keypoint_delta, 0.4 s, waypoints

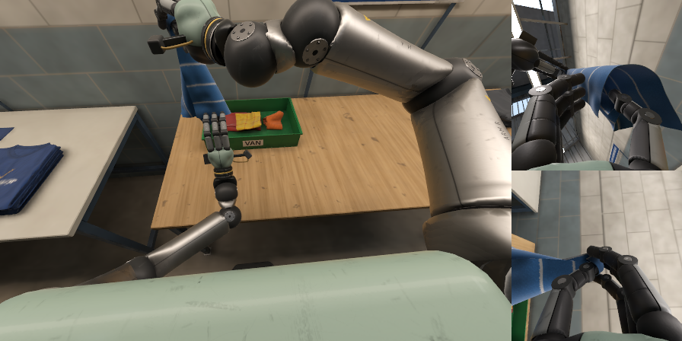R -164 108 440, -68 0 73, -1 -100 -1, 0, tips 0 -1 144, 23 -5 144, 0 12 150, -23 -5 144. L -119 330 416, -10 -75 66, -11 66 74, 34, tips 0 27 145, 23 -26 146, 0 -25 147, -23 -25 146. Base. Head -5 55. Camera 657, 0 82 57, 100 0 0

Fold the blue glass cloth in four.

R500500500t500509496i500500500m500484493r500500500 L489479499501492491499508510t500494500i500506500m500507500r500507500 B500500500
